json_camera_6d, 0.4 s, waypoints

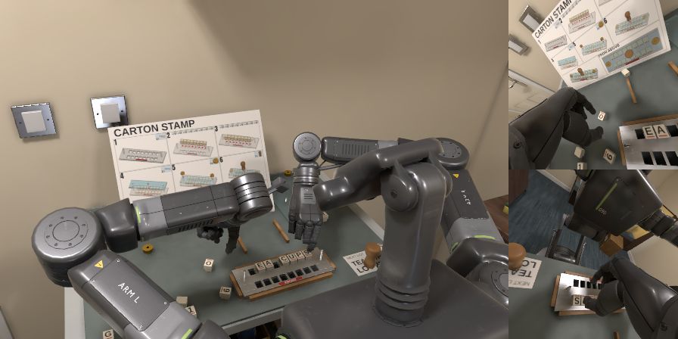R 131 171 953, -4 87 50, -2 50 -87, 15, tips 15 26 124, 15 69 125, 6 43 74, -10 40 65, -22 40 59. L -72 167 900, -3 85 52, 66 41 -63, 16, tips 15 -25 124, 15 -69 125, 6 -44 75, -10 -40 66, -21 -39 60. Base. Camera 723, 4 -85 -52
{"right": {"position": [0.131, 0.171, 0.953], "rotation": [0.999, 0.043, 0.003, -0.018, 0.495, -0.868], "gripper": 0.015, "thumb": [0.015, 0.026, 0.124], "index": [0.015, 0.069, 0.125], "middle": [0.006, 0.043, 0.074], "ring": [-0.010, 0.040, 0.065], "little": [-0.022, 0.040, 0.059]}, "left": {"position": [-0.072, 0.167, 0.900], "rotation": [0.752, -0.321, 0.576, 0.658, 0.412, -0.630], "gripper": 0.016, "thumb": [0.015, -0.025, 0.124], "index": [0.015, -0.069, 0.125], "middle": [0.006, -0.044, 0.075], "ring": [-0.010, -0.040, 0.066], "little": [-0.021, -0.039, 0.060]}, "base": [0.000, 0.000, 0.000]}

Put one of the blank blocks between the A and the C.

{"right": {"position": [0.155, 0.169, 0.936], "rotation": [0.827, 0.318, -0.464, -0.561, 0.403, -0.723], "gripper": 0.015, "thumb": [0.015, 0.026, 0.124], "index": [0.015, 0.068, 0.125], "middle": [0.007, 0.043, 0.074], "ring": [-0.010, 0.040, 0.066], "little": [-0.021, 0.039, 0.060]}, "left": {"position": [-0.068, 0.143, 0.959], "rotation": [0.752, -0.324, 0.574, 0.657, 0.427, -0.621], "gripper": 0.016, "thumb": [0.015, -0.025, 0.124], "index": [0.015, -0.069, 0.125], "middle": [0.006, -0.044, 0.075], "ring": [-0.010, -0.040, 0.066], "little": [-0.021, -0.039, 0.060]}, "base": [0.000, 0.000, 0.000]}
